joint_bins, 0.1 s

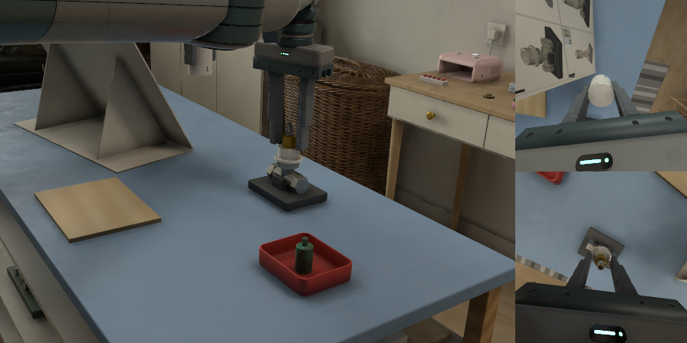R joints 85 -3 -86 41 83 -89 23, 766 26 107, 0 0 -100, -35 94 0, 42. L joints 91 35 -85 64 -92 96 138, 756 327 198, 0 0 -100, 94 33 0, 49. Torso joints 742. Camera 138 -801 457, 52 77 -37, 83 -55 3

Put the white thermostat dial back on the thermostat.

130 128 129 129 129 126 129 84 128 126 128 129 128 128 127 78 128
